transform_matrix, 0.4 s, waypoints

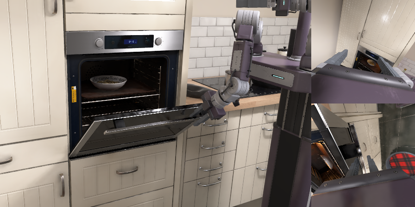R 402 -101 998, 21 -67 -71, 0 73 -69, 30. L 415 135 1491, 54 -84 -7, -83 -55 9, 110. Camera 1250 1030 1503, -48 -83 -30, -87 49 4
right matrix: -0.978 -0.002 0.209 0.402 -0.145 0.728 -0.671 -0.101 -0.150 -0.686 -0.712 0.998; gripper: 0.030
left matrix: 0.114 -0.833 0.542 0.415 -0.009 -0.546 -0.837 0.135 0.993 0.091 -0.070 1.491; gripper: 0.110

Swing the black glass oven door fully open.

right matrix: -0.978 -0.004 0.207 0.402 -0.144 0.732 -0.666 -0.084 -0.149 -0.681 -0.717 1.014
left matrix: 0.113 -0.833 0.542 0.416 -0.010 -0.546 -0.837 0.134 0.994 0.089 -0.070 1.491
